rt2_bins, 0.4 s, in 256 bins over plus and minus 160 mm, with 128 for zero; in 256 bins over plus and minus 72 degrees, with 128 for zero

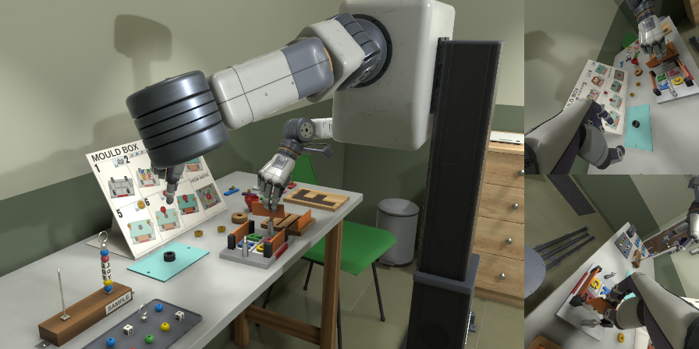R 356 -88 113, 22 1 -98, -4 100 0, 1, tips 15 39 125, 24 55 126, 7 55 126, -10 42 58, -22 41 53. L 445 225 232, 20 0 -98, -51 85 -11, 27, tips 16 -18 124, 15 -76 125, 6 -43 74, -9 -40 66, -21 -39 60. Base. Camera -198 970 574, 46 -83 -30, -87 -49 1

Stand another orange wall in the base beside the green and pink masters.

0 128 129 120 128 128 129 254 128 128 128 128 128 128 128 128 128 128 128 128 128 128 128 128 128 128 128 128 128 183 128 128 128 128 128 128 128 128 128 128 128 128 128 128 128 128 128 128
